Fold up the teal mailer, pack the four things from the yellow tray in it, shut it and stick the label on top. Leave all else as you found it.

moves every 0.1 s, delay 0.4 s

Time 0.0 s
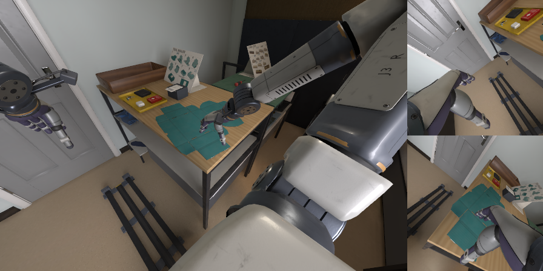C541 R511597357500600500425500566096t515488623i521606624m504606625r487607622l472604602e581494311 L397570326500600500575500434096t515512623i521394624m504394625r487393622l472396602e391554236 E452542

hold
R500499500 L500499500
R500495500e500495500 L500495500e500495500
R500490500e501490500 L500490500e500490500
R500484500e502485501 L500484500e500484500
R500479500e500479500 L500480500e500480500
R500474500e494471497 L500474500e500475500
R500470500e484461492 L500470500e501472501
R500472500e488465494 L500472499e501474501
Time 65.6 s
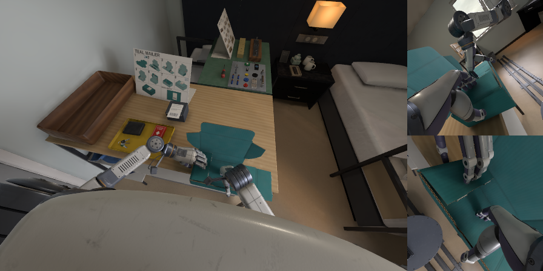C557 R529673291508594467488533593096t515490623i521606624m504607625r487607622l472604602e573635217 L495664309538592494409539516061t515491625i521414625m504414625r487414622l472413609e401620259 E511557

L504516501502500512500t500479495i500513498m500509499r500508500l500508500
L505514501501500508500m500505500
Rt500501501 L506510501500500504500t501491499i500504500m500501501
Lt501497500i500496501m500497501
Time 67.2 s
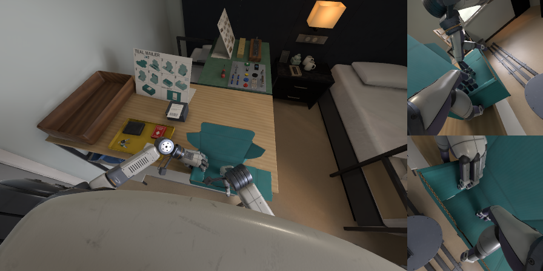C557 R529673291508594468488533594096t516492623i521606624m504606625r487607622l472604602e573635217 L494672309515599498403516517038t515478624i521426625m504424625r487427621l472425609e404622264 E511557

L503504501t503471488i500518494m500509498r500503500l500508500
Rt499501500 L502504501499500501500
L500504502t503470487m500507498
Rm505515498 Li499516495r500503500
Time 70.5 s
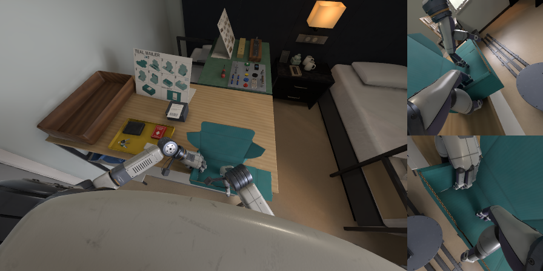C557 R529673291508594468488533594096t516492623i521606624m504606625r487607622l472604602e573635217 L492677310505600500402505517022t515466624i521431625m504429625r488429622l473431609e405622266 E511557

Li500515495m500506499r500503500l500502500
Lt504470484i499512496m500504500r500502500l500502500
Rm505515498 Li499513496m500504499r500503500l500502500
Ll500502500
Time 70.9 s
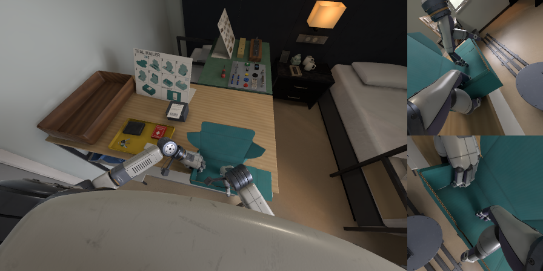C557 R529673291508594468488533594096t515492623i521606624m503606625r487607622l472604602e573635217 L491678310504600500402504517007t516459622i521440623m504436623r488434620l473433609e405622265 E511557

Rm505515498 Lr500502500l500502499
Lr500503500l500502499
Lt502482492i499507497m500502499r500501500l500501500
Rm506515498 Lt500498499i500501500m500501500r500499500l500499501
Lt500502500i500498500m500498500r500497500l500497501
Lt500503499i500495500m500495500r500495500l500494500
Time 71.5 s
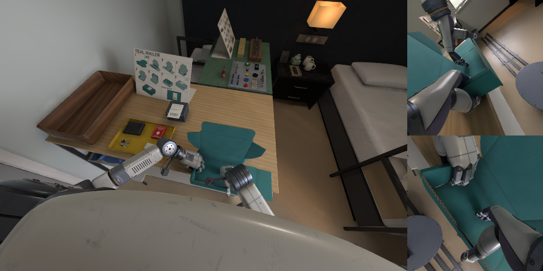C557 R529673291508594467488533594096t515492623i521606624m503606625r487607622l472604602e573635217 L491678310504600500402504517004t516459622i521441624m504439623r487438621l473437609e405622265 E511557

Lt500509500i500490501m500491501r500492500l500492500
Rm505515498 Lt500511500i500493501m500494502r500495500
L501501502t500512501i500495501r500497501
Lt500507501i500498501m500499501
L499497502t500502501m500499501
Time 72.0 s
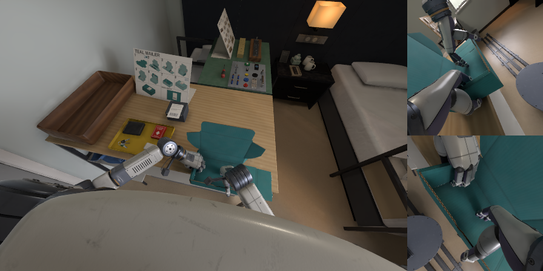C557 R529673291508594467488533594096t516492623i521606624m505606625r487607622l472604602e573635217 L492677310505600500402505517017t515467623i521436624m504434623r487433621l473431609e405622266 E511557

Rm504515498 L499488502
L498476503500500501500
L498467504500501504500
Rt499501500 L499462505501502506500
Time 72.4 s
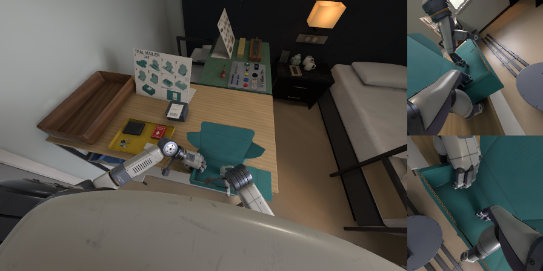C557 R529673291508594467488533594096t516492623i521606624m505606625r487607622l472604602e573635217 L492677310505600500402505517032t515478624i521431625m504431625r487430622l473428609e405622266 E511557

L500461505501502507500i500499500
L497468506501502506500
L490482507500502506500
L486498507500501505500
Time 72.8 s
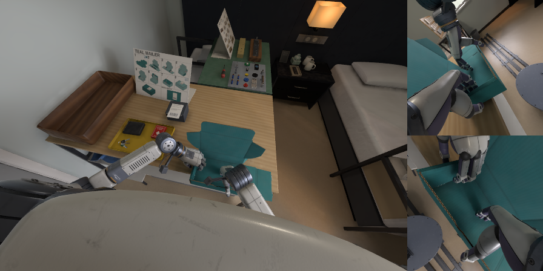C557 R529673291508594467488533594096t516492623i521606624m504606625r487607622l472604602e573635217 L491664310500600501402500518031t515477624i521431625m504430625r487430622l473428609e403620269 E511557

Rt499500500 L489508505
Rm504515498 L495512503
L498515503
L497516503
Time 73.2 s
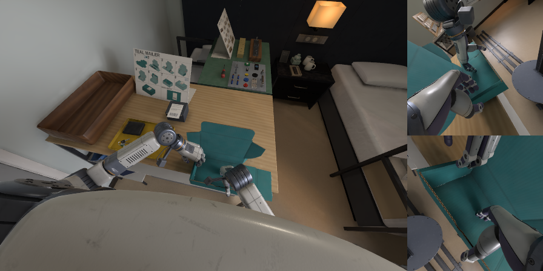C557 R529673291508594467488533594096t516492623i521606624m504606625r487607622l472604602e573635217 L487658312493600502402492520032t515477624i521430625m504430625r487430622l473428609e401617274 E511557

Rt499500500m503515498 L494521504m499498501
Rt500497500 L493523504m499497502
Rt500496500 L492522505m499496503
Rm503513499 Li500496502m499494504
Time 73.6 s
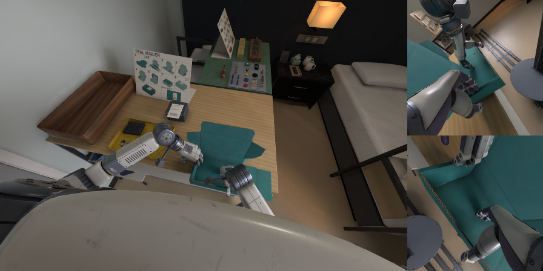C557 R529673292508594468488533594096t515492623i521606624m504607625r487607622l472604602e573635218 L487660313494600502402494520029t515477624i521432625m505433624r487430622l473428609e401617274 E511557

Rm503512499 Li500495503m499493504
Li500494503m499492505
Rm503511499
L492522505i500494503m499491505
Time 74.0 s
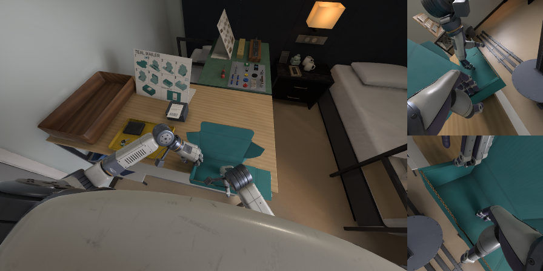C557 R529673292507594468488533594096t515488623i521606624m504609624r487607622l472604602e572635218 L487660313496600502402496520028t515477624i521433624m504434623r487430622l473428609e400617274 E511557

Rm503510500 Li500493503m499491505
Lm499490505
Rt501501500 Li500492502m499489505
Rm503509500
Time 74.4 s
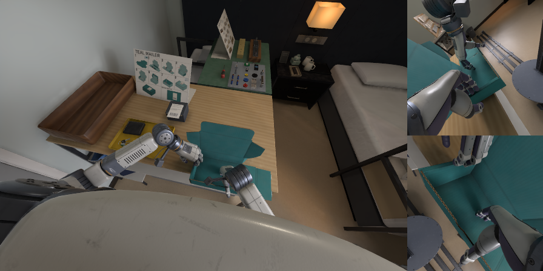C557 R529673292507594468488533594096t515487623i521606624m504608625r487607622l472604602e573635218 L487660313497600502402497520029t515477624i521432625m504433624r487430622l473428609e400617274 E511557

Li501492502m499488505
Rt500499500 Li501492502
Rm503509500
Li501491502m499487506
Rm503508500
R500512499493499500500 L495519504500500504500m499486506
R500506501497500500500 L499509502500500502500
R505497502499500500500t500502500m501502500r500499500l500499501 L500500502500499501500t500503500i500487501m499482505r500496500l499497500
R513488502t500502501m501501500 L499491502i500488500m499482504e499500499
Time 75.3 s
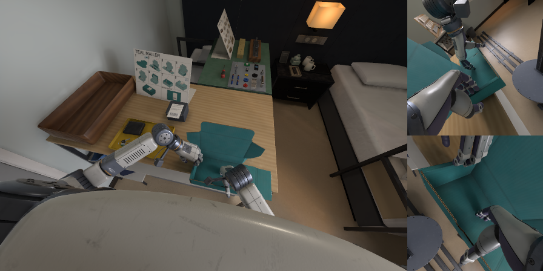C557 R529673292508594468488533594096t515487623i521606624m504608625r487607622l472604602e573635218 L487660313497600503402497520030t515477624i521431626m504432624r487430622l473428609e400617274 E511557

R526481501499497502500t500506502i500497501m499494500r500498500 L502485502501498501500t500506500i500498499m499479503r500494500l500494500
R539481499502491505500t500501501i500498501m499494500 L513486499t500504500i500503499m500500498
R548485497505485508500t500501501i500498501m499495500r500498500l500499501 L524490496502498500500t500506500i500502499m501506497r500494500l500494500
R552489498506482510500 L530495496501498500500m501508497
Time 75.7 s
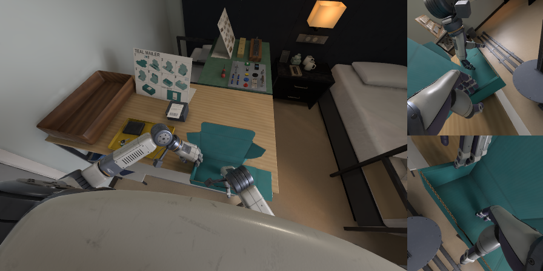C557 R531671290508595469488532594096t515489623i521606624m505610626r488606622l472604603e575634214 L487658311498600502402497520045t515478624i521420627m504418629r487427622l472426610e399616271 E511557

R553491500506482510500t500503501m500501500r500497500l500498501 L530497497501498499500t500506500i500496500m500501498r500494500l500494500
R552493501506482510500t500509502i500496501m500498500 L530498498501498499500i500496500
R551495500506482510500t500511502i500495501r500497500l500498501 L528499497501498499500t500506500i500494500m500495500r500494500
R551497499506483511500t499500500i500498500l500501500 L528500497501498499500m500496500l500497500
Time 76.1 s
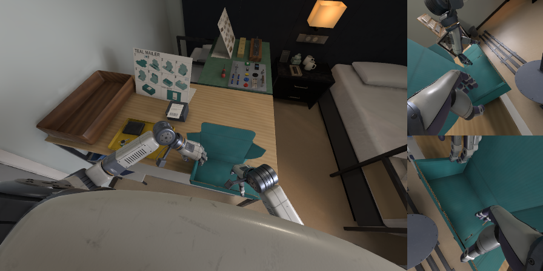C557 R547665291504597475471525592096t516491624i521603625m504604626r488604622l472602603e592628211 L493654311497600504402497517049t515484624i521421626m504419626r487421622l473419610e404619274 E511557

R552497501507483511500t499497499m499500500r500498500l500498501e543458490 L527506497501498499500t500507500i500494500m500494500r500494500l500494499
R551499504507483511500t500503500i500498500m500498500e534464496 L524514497501498499500
R546501513507483510500t500500499i500498500m500497500r500498500e522479508 L517522498501498499500t500507500i500494500m500494500r500494500l500495499
R534506527506483510500m500496500r500498500 L509527499501498499500l500497499
